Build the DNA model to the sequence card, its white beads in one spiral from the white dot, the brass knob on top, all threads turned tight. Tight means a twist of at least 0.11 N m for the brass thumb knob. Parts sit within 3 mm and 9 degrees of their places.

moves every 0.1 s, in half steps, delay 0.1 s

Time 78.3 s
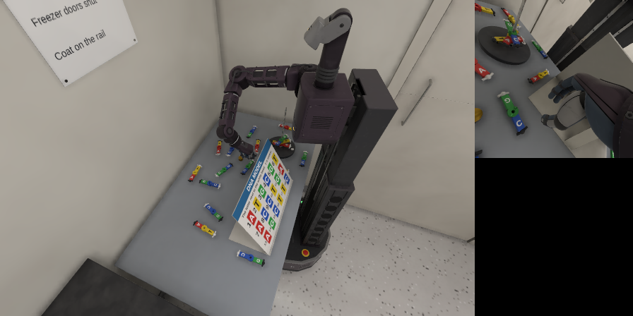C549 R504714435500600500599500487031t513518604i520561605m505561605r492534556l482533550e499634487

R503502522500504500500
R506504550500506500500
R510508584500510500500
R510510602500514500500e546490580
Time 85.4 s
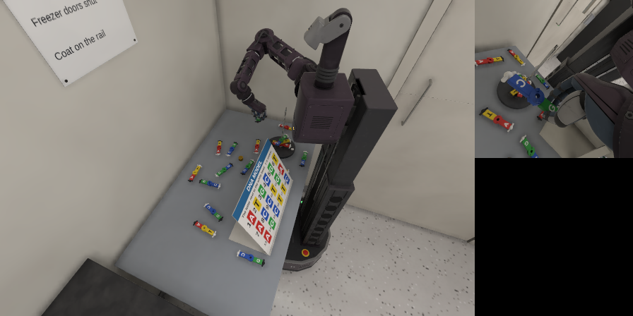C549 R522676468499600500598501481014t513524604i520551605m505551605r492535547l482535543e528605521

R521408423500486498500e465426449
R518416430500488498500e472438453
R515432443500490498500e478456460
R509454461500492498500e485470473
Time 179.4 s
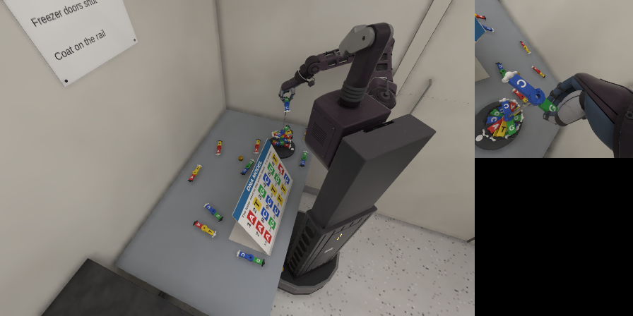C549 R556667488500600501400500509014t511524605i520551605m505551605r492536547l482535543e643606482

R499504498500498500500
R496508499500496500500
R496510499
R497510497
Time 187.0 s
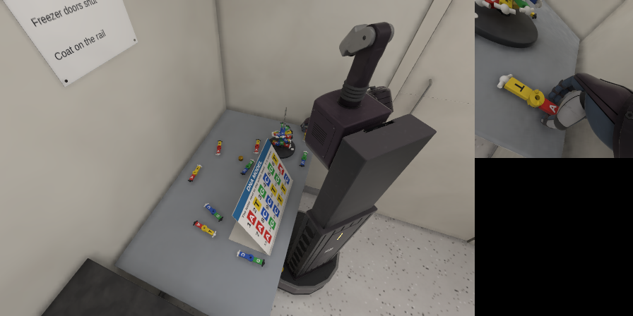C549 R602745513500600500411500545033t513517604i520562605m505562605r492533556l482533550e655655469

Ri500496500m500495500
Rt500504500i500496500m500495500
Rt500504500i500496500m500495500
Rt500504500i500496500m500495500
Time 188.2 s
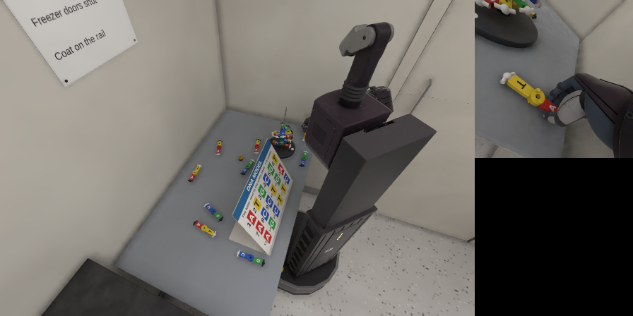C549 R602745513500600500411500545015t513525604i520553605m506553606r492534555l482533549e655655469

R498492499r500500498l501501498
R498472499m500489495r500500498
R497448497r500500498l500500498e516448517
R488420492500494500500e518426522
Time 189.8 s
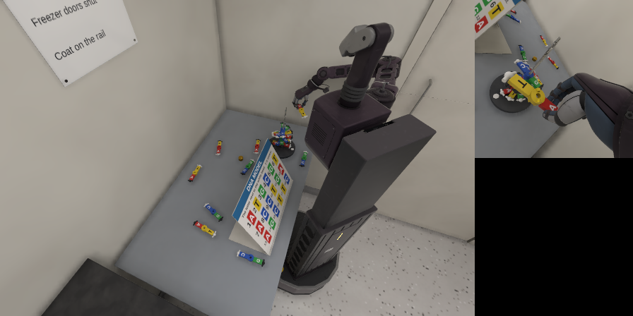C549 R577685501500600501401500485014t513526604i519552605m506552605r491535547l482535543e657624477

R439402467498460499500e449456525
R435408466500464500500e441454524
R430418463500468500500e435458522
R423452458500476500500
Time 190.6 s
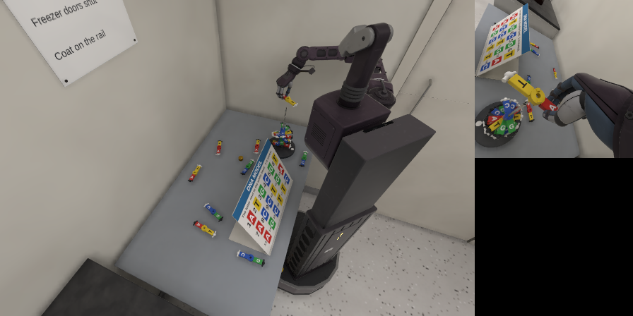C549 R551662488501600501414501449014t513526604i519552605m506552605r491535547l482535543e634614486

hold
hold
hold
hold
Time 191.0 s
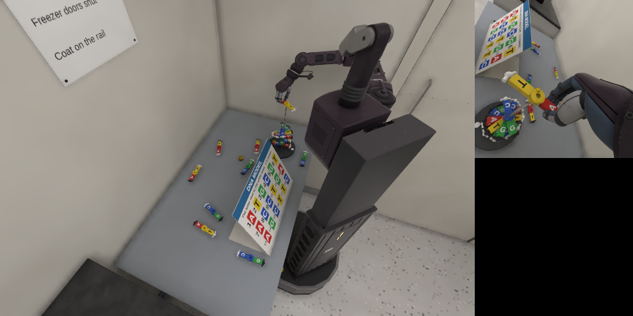C549 R551667487500600500414500449014t513526604i519552605m506552605r491535547l482535543e634617486

hold
R501504498
R502508499
R501512498
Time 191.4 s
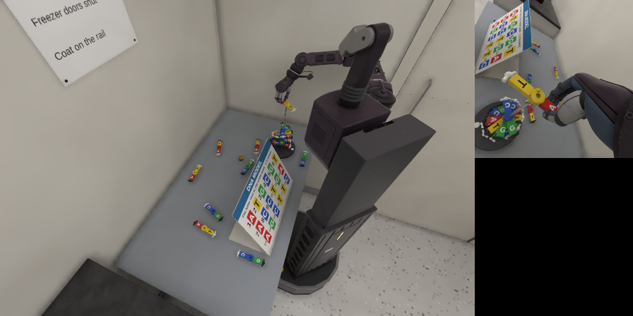C549 R551668487500600500414500449014t513526604i519552605m506552605r491535547l482535543e634617486

R501512498
R499514498t501518494m499488494r500501500
R499516498e500500500
R499518498
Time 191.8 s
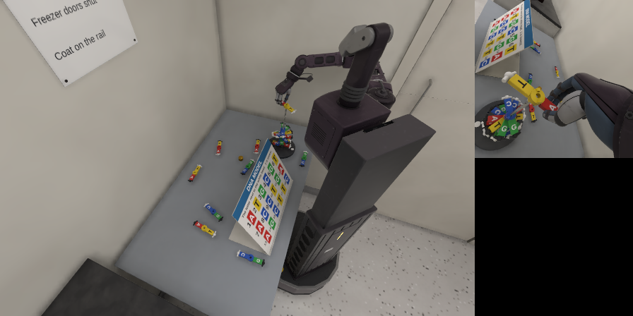C549 R552670487500600500414500449014t513526604i519552605m506552605r491535547l482535543e634619486

R499518498
R499518498
R499518498
R499512498
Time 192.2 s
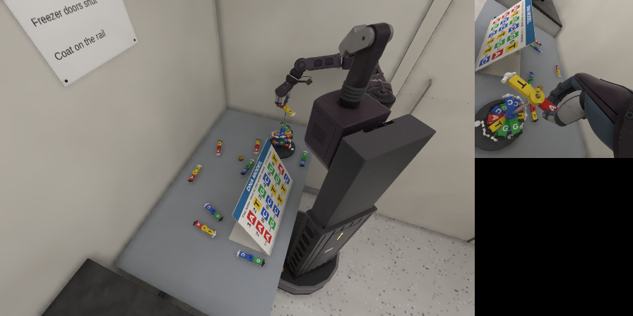C549 R551674487500600500414500449014t513525605i519552605m506552605r491536547l482535543e633620487

hold
hold
hold
R499514498
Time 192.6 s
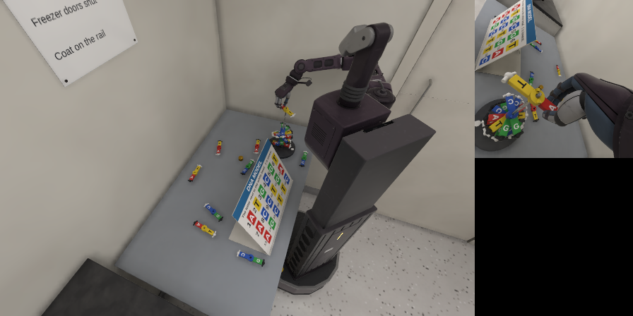C549 R551675487500600500414500449014t513525605i519552605m506551605r491536547l482535543e633620487

R499532498
R499552498
R499564498
R499570498
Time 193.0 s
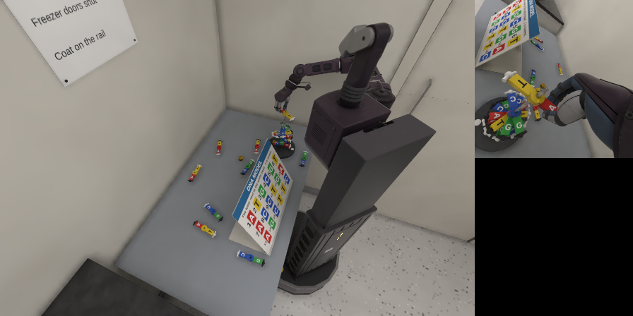C549 R551683487500600500414500449014t514525605i519552605m506551605r491536547l482535543e633624487

R499570498e487532500
R499570498
R499568498
R499556498
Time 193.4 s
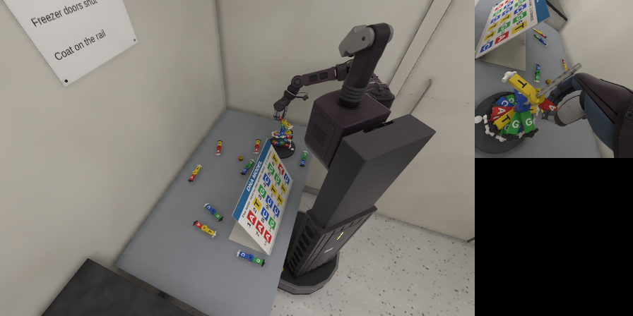C549 R551697488500600500414500449014t514525605i519552605m506551605r491536547l482535543e631631487

R501542498t499519493i499492497
R501530498
R499520498
R499510498
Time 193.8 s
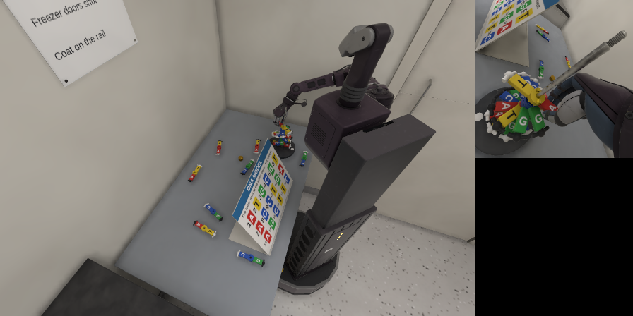C549 R552706487500600500414500449014t513525605i520552605m506551605r491536547l482535543e629637486

hold
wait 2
Rt500510497i500496499m499494498
Rt501500500i500499500m500499500
Rt500498500i500502500m500502500
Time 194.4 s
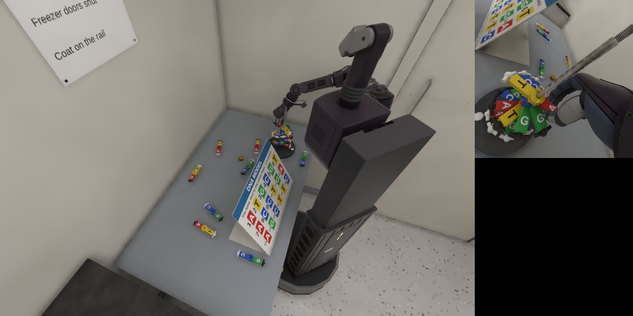C549 R551706487500600500414500449014t513525604i520552605m506552605r491536547l482535543e629638486

Rt500496500i500504500m500504500
Rt499494500i500508500m500509500r500500501l500500501
Rr500499504l500498504
Rm500505500r500499503l500499503
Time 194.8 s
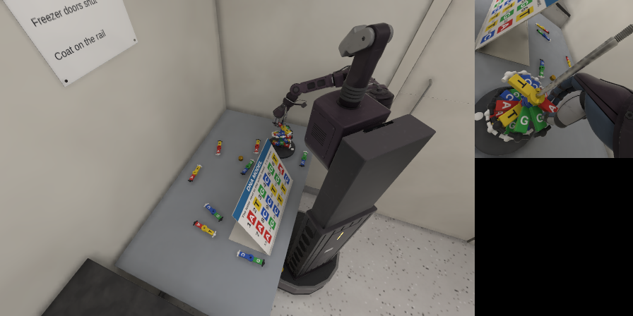C549 R552706488500600500414500449023t513521605i520556605m506556605r491536547l482535543e629638486

Rt500499500r500499505l501498504
Rr500500503l500500502
Rl500500502
R499486498m499500500r500500502l500500501
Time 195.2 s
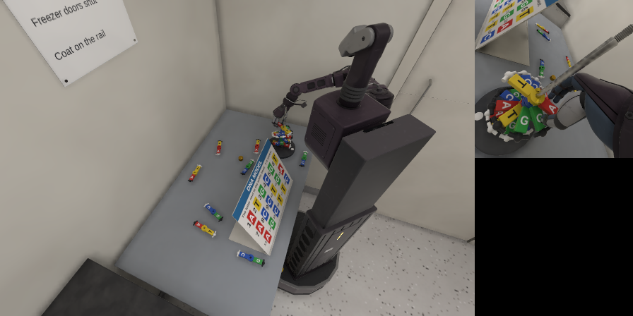C549 R552706488500600500414500449031t513518605i520560605m506561605r492534552l482533547e629638486

R498462499l500500501
R488440513501500498500e494466507
R474428538r500500501l500500501e472462510
R463430554
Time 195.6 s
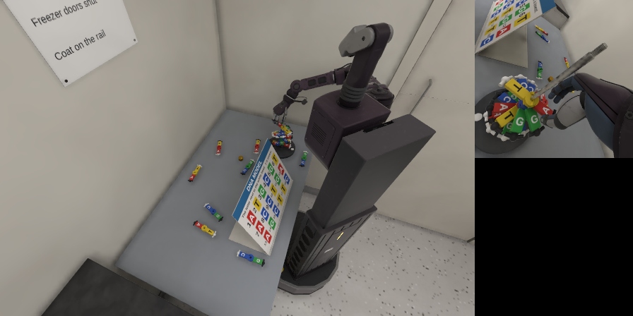C549 R551700488500600501414500449031t513518605i520560605m505561605r492534554l481534549e629634486

R464446552r500499501l501500501
R475468536
R489484517500500500500
Rl500499500
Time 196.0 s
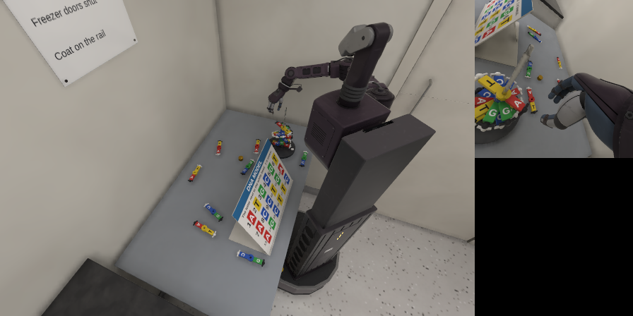C549 R545689498501600500414501449031t513518605i520560605m505561605r492534555l482533550e622630488

hold
hold
R499500498500500500500
B500500505
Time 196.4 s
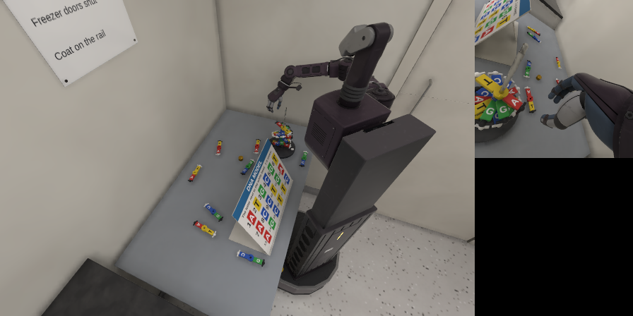C549 R544689499500600500414501449031t513518605i520560605m505561605r492533555l482533550e622630488

B500500513
B500500523
B500500532
B500500541
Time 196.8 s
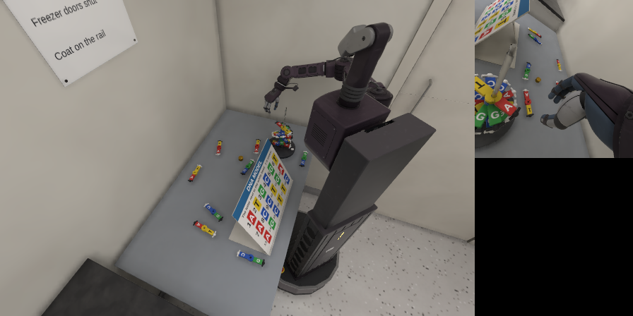C549 R539689497500600500417500444031t513518605i520560605m505561605r492533555l482533550e618630489

B499500549
B499500556
B500500564
B500500569
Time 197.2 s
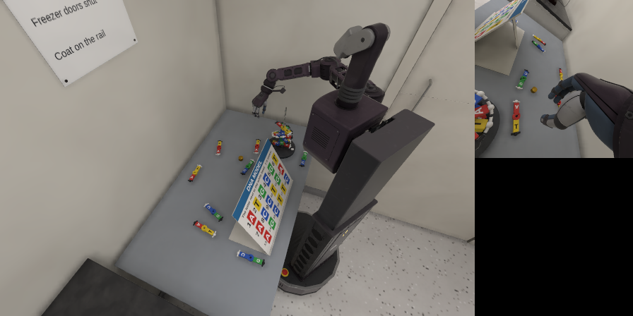C549 R521689488500600500426500432031t513518605i520560605m505561605r492533555l482533550e602630492

B499500574
B499500577
B500499579
B500499582
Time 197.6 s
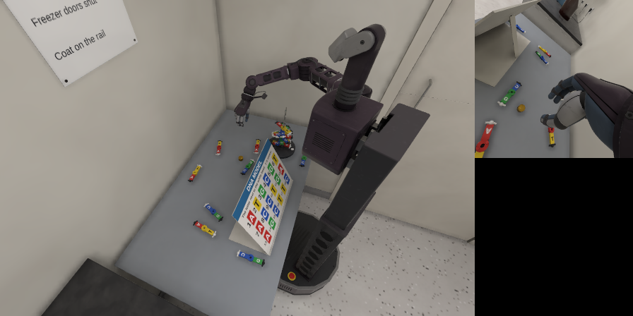C549 R499689471500600500443500418031t513518605i520560605m505561605r492533555l482533550e577630493

B500500582
R500500497 B499500582
B499500581
B499500577
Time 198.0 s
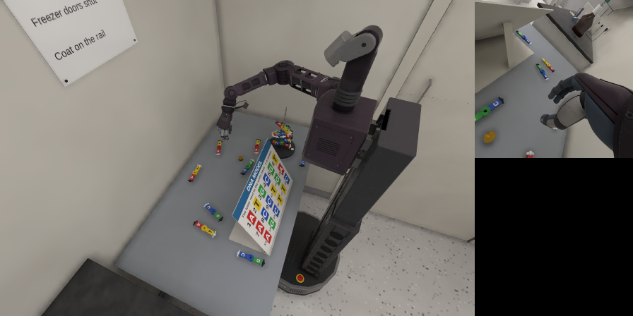C549 R479689447500600500465500406031t513518605i520560605m505561605r492533555l482533550e550630487

B500500572
B500500566
B500500560
B500500554
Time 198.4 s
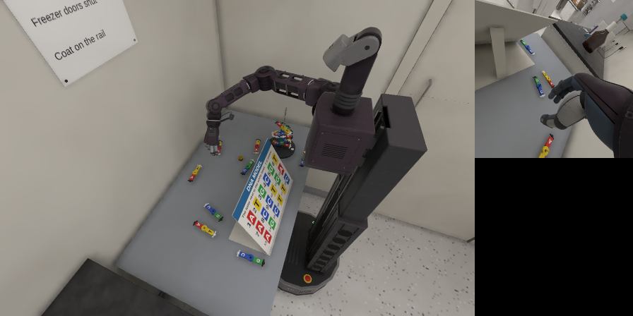C549 R467689423500600500486500401031t513518605i520560605m505561605r492533555l482533550e527630477

B499500546
B499500538
B500500529
B500500519
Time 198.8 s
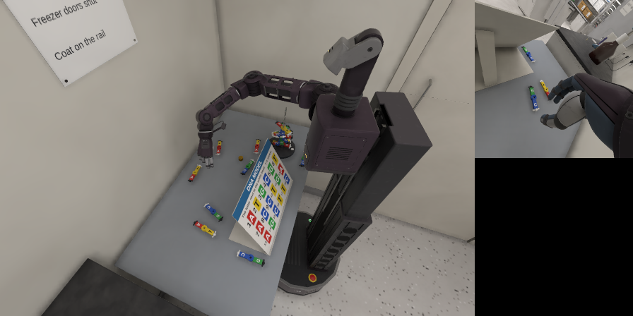C549 R463689406500600500499500400031t513518605i520560605m505561605r492533555l482533550e514630467

B500500510
hold
hold
R504500499500498500500
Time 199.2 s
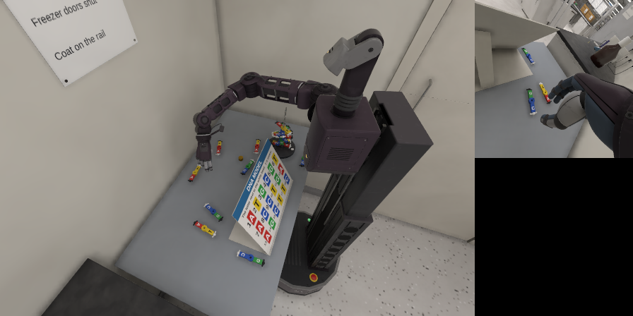C549 R462689403500600500501500400031t513518605i520560605m505561605r492533555l482533550e511630464

R512508507500492500500
R525518519500484500500
R538530530500474500500
R549538540500466500500
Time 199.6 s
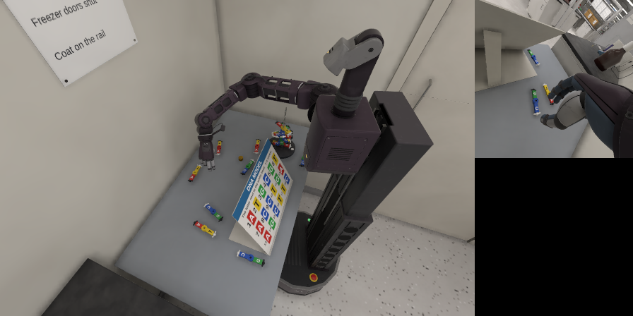C549 R465691406500600500509500400031t513518605i520560605m505561605r492533555l482533550e512631466

R554542542500462500500
R554542544500462500500
R554542544500462500500
R554542542502462500500e518516516
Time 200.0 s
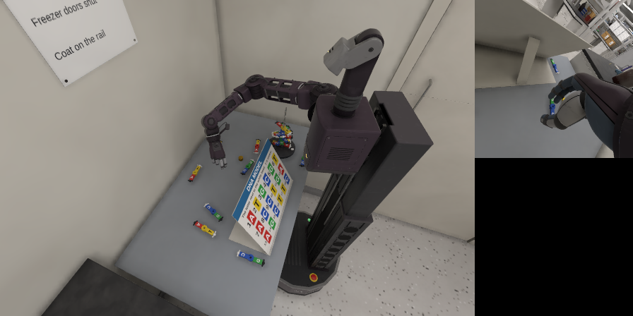C549 R475700415500600500534500406031t513518605i520560605m505561605r492533555l482533550e517636470

R554544544502460500500e516512515
R552542545502462500500e518510516
R554544544500462498500e518512514
R554544542500462498500e513502511
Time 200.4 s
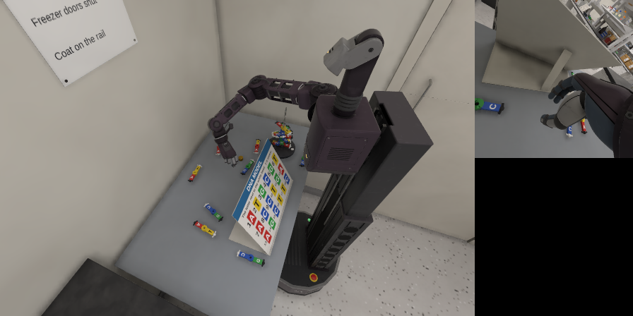C549 R486709424500600500558500418031t513518605i520560605m505561605r492533555l482533550e521639474

R554546542500462500500e509496510
R552550545502462500500e506498507
R550560543502464500500e507512502
R546572538502468500500e507528496
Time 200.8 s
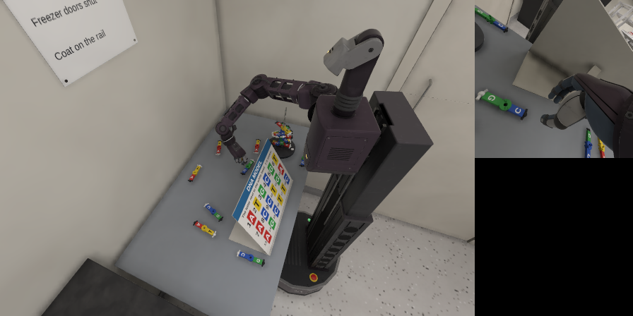C549 R496719434500600500577500436031t513518605i520560605m505561605r492533555l482533550e523640476

R530572523500480500500e503536489
R513562509
R504536499
R501514496
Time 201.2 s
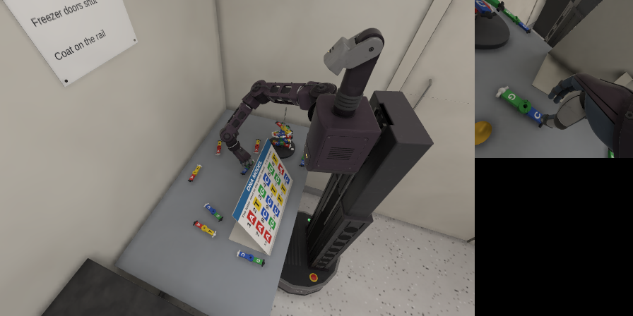C549 R501732438501600500584499446031t513518605i520560605m505561605r492533555l482533550e523646474

hold
hold
hold
R500522498
R498546499
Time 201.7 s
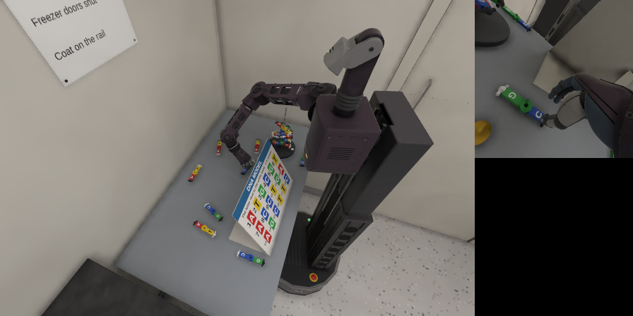C549 R501733438500600500584500446031t513518605i520560605m505561605r492533555l482533550e523647473

R499554496500498500500
R500546498
R501534498
R501524498
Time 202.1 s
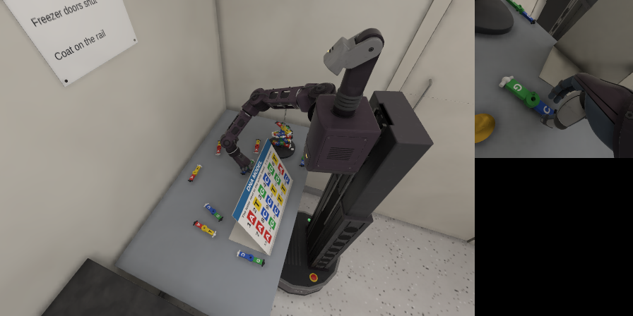C549 R501742438501600500584499446031t513518605i520560605m505561605r492533555l482533550e522654468

R502512500
hold
hold
Rt500506500i500495500m500495500
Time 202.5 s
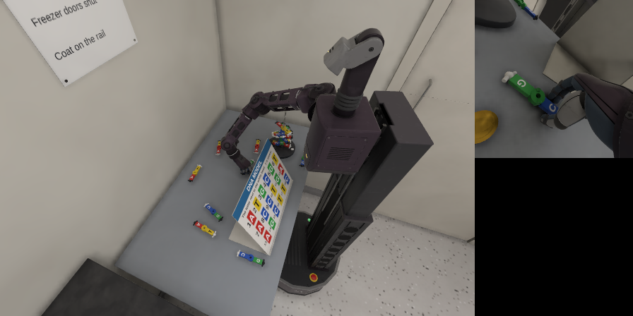C549 R501745438500600500584500446031t513518605i520560605m505561605r492533555l482533550e522656467

hold
Rt500506500
Rt500505500i500495500m500495500
Rt499504500i500495500m500495500
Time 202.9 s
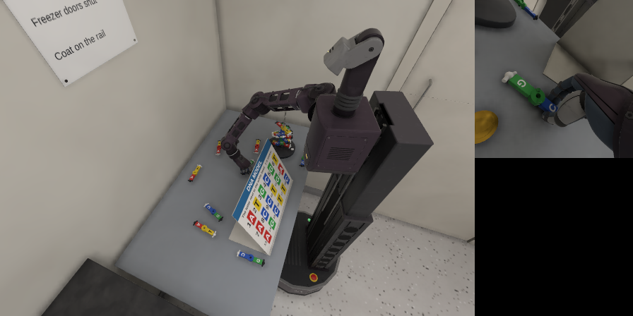C549 R501745438500600500584500446020t513523605i520556605m505556605r492533555l482533550e522656467

Rt499505500i500495500m500495500
Rt500504499i500499500m500499500
Rt501512496i499496498m500496498r500501499l501500499
Rt502519493i499493497m500493496r500500497l501500498
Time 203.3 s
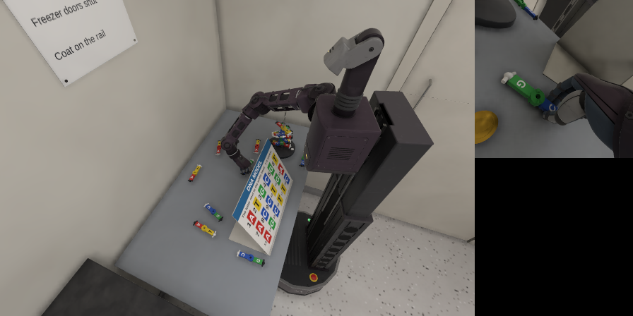C549 R501745438500600500584500446016t513525605i520553606m505554606r492533555l482533550e522656467

Rt502520492i498491496m500491495
Ri498490497m500490496l501500498
Rr500500498l501500498
R501494498r500500498
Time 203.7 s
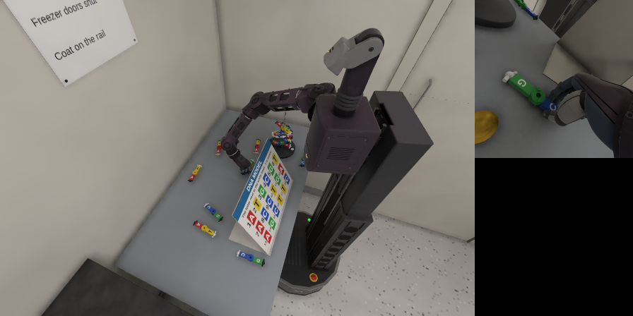C549 R501745438500600500584500446014t513527604i519553605m506553605r492533553l483533547e522656467

R501474498t502518494r500500498l500500498
R500452498e500462525
R496424501500508500500r500500498l500500498e505446538
R495402503502514500500e511434547
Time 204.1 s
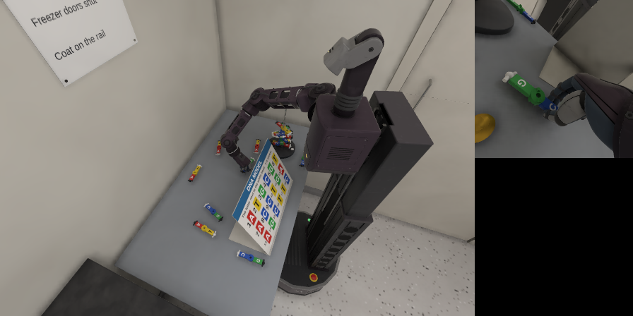C549 R501739438500600500584500446014t513527604i519553605m506553605r492533551l482533545e522653469

R492390508500522500500e523430552
R490392511500528500500t502519493i499490497r500501498l500501499
R486392512500532500500
R484390512500534498500
